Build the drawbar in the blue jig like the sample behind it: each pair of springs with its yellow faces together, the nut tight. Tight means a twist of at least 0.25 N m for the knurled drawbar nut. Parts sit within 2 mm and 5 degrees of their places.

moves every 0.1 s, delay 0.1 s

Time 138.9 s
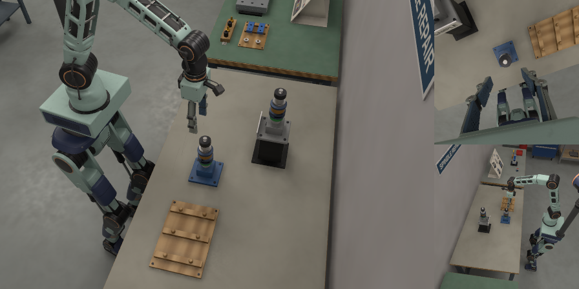C551 R486734465500600500467500406072e414635506

done
